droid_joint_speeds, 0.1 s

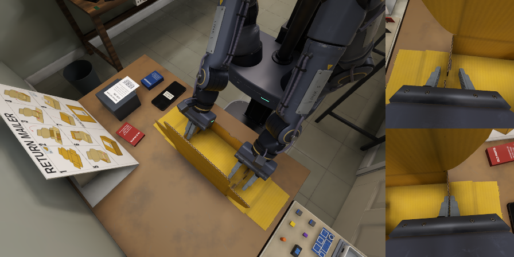R joints -47 47 -30 108 -40 13 62, 517 -50 47, 48 0 -88, -1 -100 0, 3. L joints -41 50 -47 120 -29 -17 40, 521 174 24, 61 -1 -79, -1 -100 0, 45. Torso joints 515. Base. Camera 713 165 643, -33 -33 -88, -68 74 -2

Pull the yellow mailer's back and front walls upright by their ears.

[0.00, -0.01, 0.00, 0.00, 0.00, 0.01, 0.00, 0.96, 0.00, -0.01, 0.00, 0.00, 0.00, 0.01, 0.00, 0.59, -0.002, 0.000, 0.000, 0.00]
